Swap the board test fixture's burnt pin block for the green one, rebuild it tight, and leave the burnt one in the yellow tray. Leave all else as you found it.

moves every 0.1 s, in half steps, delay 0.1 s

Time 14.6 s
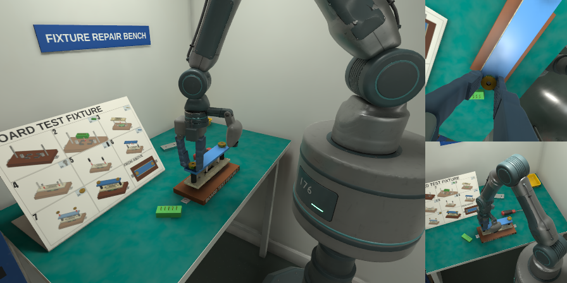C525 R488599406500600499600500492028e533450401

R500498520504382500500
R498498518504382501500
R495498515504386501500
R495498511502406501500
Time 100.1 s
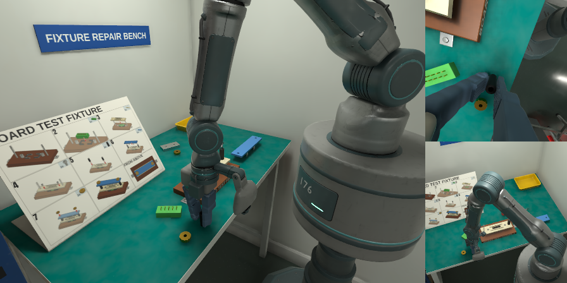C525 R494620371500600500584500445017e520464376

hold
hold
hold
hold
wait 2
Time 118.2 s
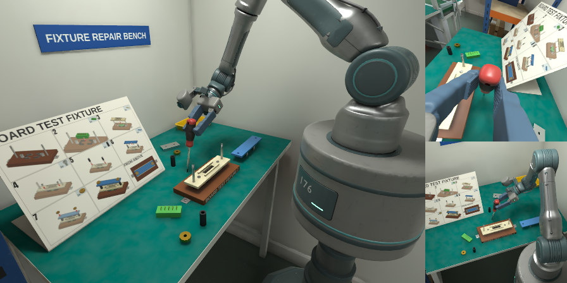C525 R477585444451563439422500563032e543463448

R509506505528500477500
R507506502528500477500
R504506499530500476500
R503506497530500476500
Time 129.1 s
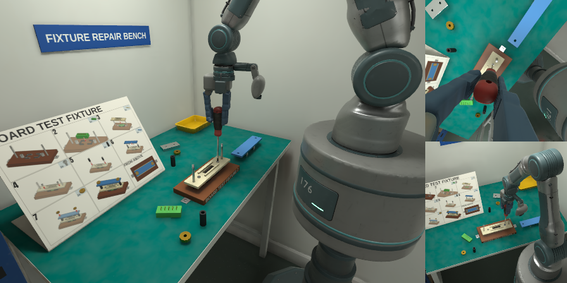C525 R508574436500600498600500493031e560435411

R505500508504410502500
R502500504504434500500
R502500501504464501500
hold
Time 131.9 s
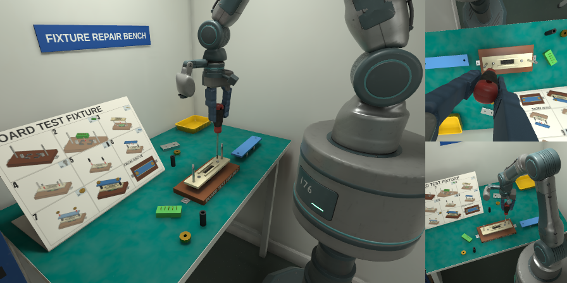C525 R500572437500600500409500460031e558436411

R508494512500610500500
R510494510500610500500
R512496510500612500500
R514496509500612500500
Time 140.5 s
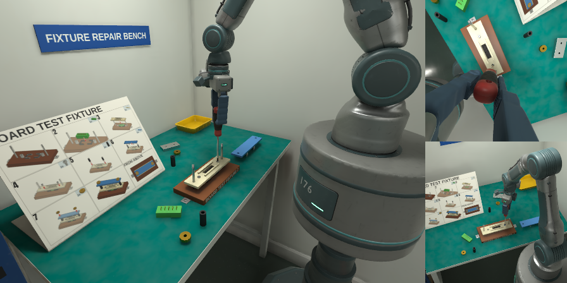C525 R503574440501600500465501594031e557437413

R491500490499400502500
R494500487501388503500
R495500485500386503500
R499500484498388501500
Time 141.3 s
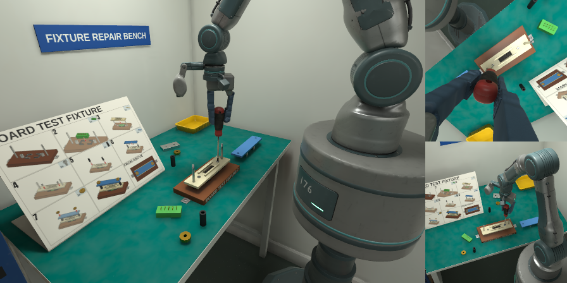C525 R501574436500600501405500469031e557436410

R512502488499388497500
R515502489500386497500
R517500492500386497500
R520500495501388497500
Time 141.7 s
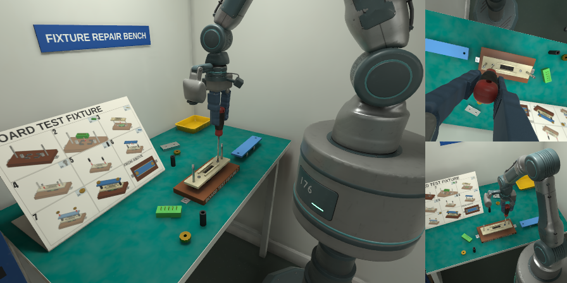C525 R503574434500600500457500410031e558435409

R521500499501388497500
R518500501502386498500
R518500505502386496500
R517500507505388497500
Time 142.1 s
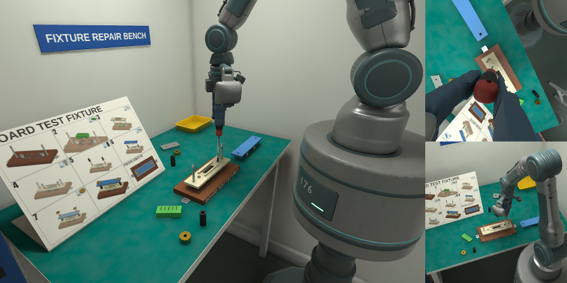C525 R506574434499600499536500407031e560435410

R515500510505388498500
R511500511504386498500
R509500514504388499500
R507500512504388500500
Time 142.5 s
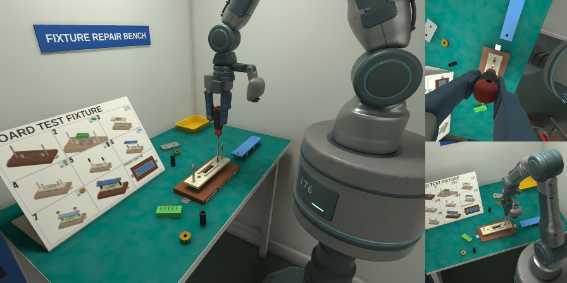C525 R508574435499600499593500463031e561435410

R503500512504392501500
R503500508504410500500
R502500504504434500500
R502500501504464501500
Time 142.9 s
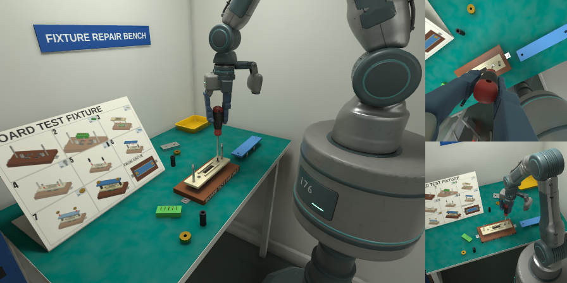C525 R508574438499600499595501532031e561435411

R503500499
hold
R503500499500500500500
hold
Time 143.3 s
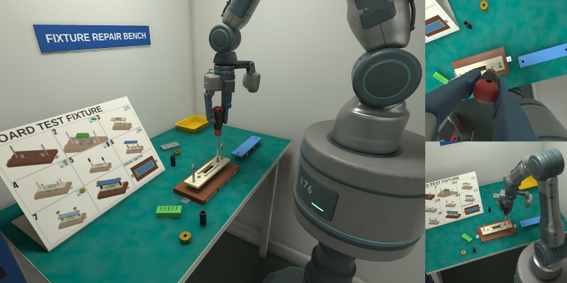C525 R508574438499600500591501541031e561435411

hold
R503492499
R503484499501504498500
R502484495501522498500
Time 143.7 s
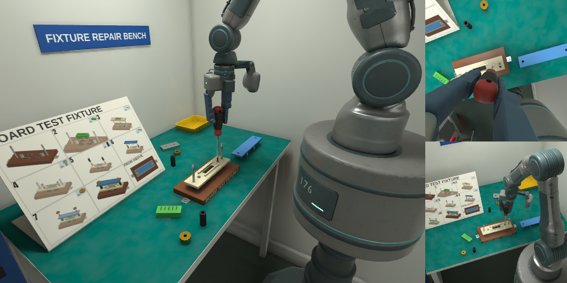C525 R508573438499600500591501541031e561434411

R503492488500548500500
R502496484499578502500
R500496485498598501500
R497494488498608500500
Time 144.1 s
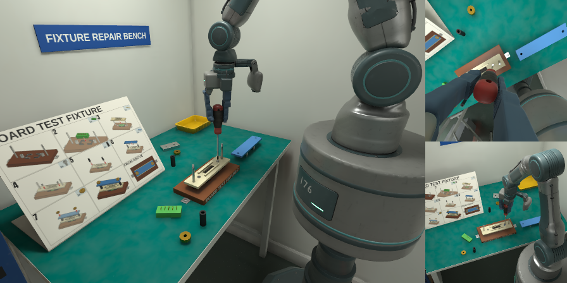C525 R508572436500600501600500501031e562434409

R495496488498612498500
R493496490498612501500
R491496491498612501500
R490496495498612501500
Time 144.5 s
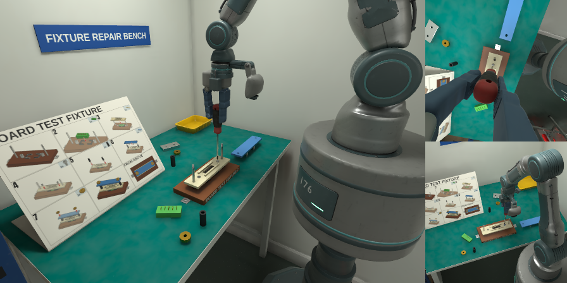C525 R506572434500600500570500428031e561434409

R490496497499610502500
R491496500500610500500
R491496502498612499500
R492496506498612500500
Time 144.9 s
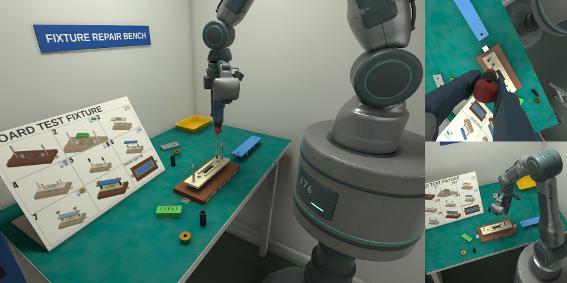C525 R503572434501600500496500400031e559435409

R493496507500612500500
R495496508501612502500
R496496509501612502500
R498496513500612500500
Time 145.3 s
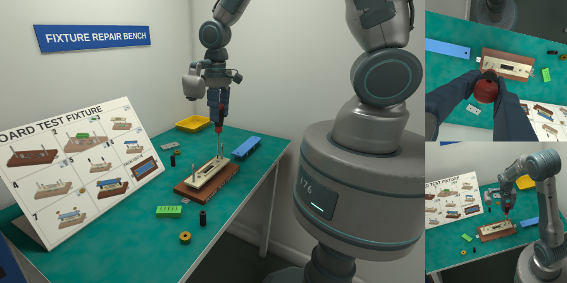C525 R502572435500600500425500434031e559435410

R501496513500612500500
R504496511500612500500
R508494510500612500500
R510494510500612500500
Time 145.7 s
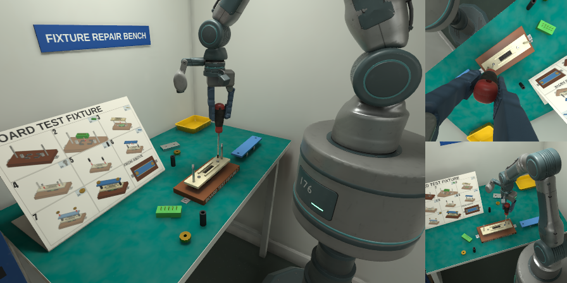C525 R501571438500600500400500510031e559436411

R512496508500612500500
R511496506500612500500
R511496505500608500500
R510496501500588500500
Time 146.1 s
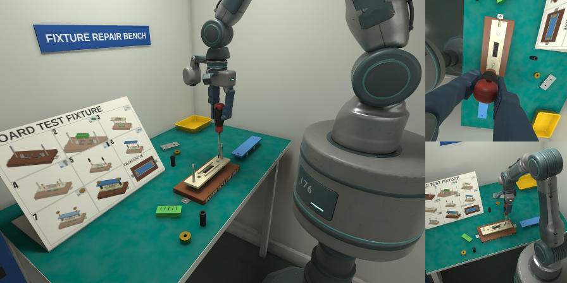C525 R503571440500600500439500579031e560435412

R507496500500564500500
R504496500501536498500
hold
hold
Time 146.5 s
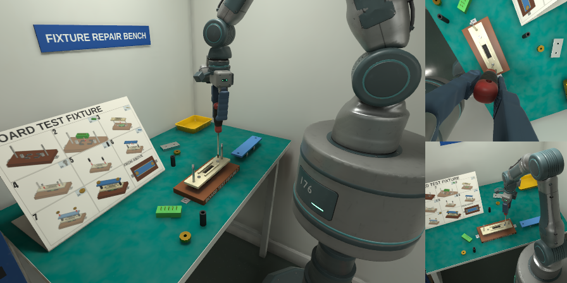C525 R504571440500600500475500597031e560435411

hold
R501504496500500502500
R498512493
R499518496
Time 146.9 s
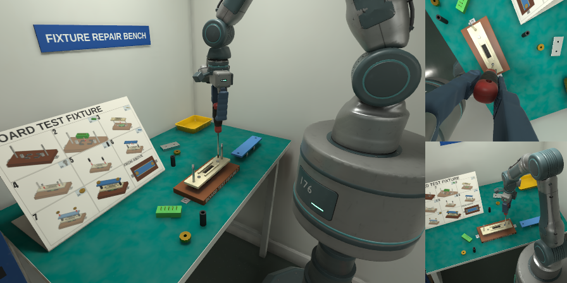C525 R504572440500600500475500597031e559435412

R499516496500496500500
R499508496500478500500
R494502492499454502500
R493502489499424502500
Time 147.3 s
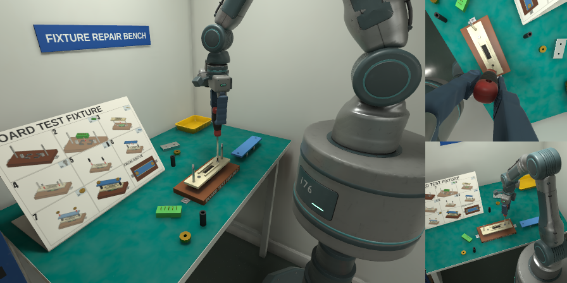C525 R503574439501600500465500594031e557436412

R492502488499400502500
R497502486499388502500
R500502486499386501500
R503502483498388501500
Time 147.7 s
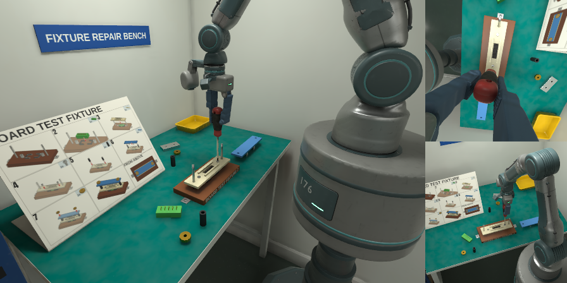C525 R501574437501600501412500548031e556437411

R504502485498388501500
R507502486498386500500
R510502488498386500500
R510502490498386500500
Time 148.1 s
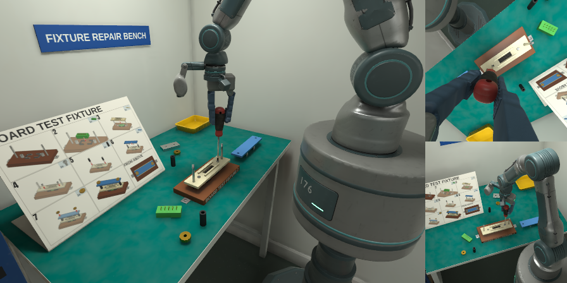C525 R502574435500600501405500469031e557436410

R513502490499388497500
R513502492501388498500
R516502493500386500500
R515502498500386500500
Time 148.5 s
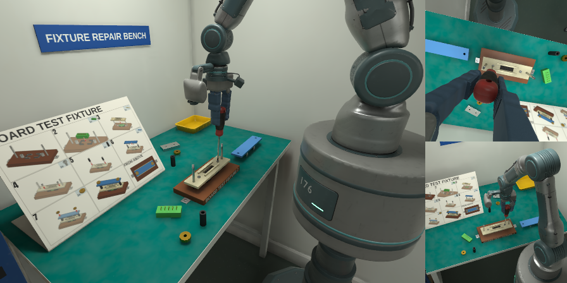C525 R503574433500600501457500410031e558435409

R515502499500386500500
R514502500502388500500
R514502503502388500500
R511502505500386500500
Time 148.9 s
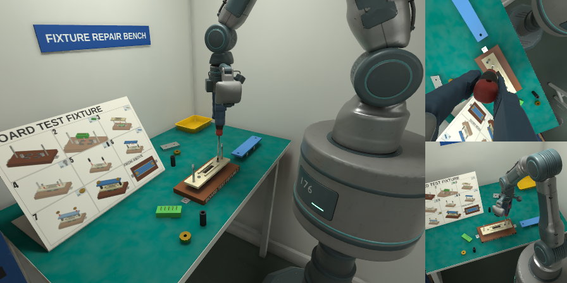C525 R506574433500600500536500407031e560435409

R510502507500386500500
R508502509502386501500
R508502509501386502500
R506502511503388501500
